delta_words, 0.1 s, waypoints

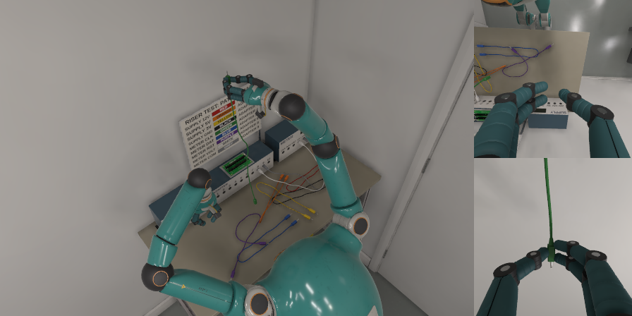R -72 660 922, -73 8 67, -68 0 -74, 6, tips 0 -14 144, 12 9 145, -12 8 146. L -187 1083 708, -4 100 4, -79 -1 -62, 16, tips 0 18 146, 12 -16 146, -12 -16 146. Base. Camera 2305, -6 74 68, 100 8 0

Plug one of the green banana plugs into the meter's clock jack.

R right 0 tipnear 1 close 6t500523489i500481491m500477487 L right 0 tipaway 0t500500500i500500500m500500500 B500500500
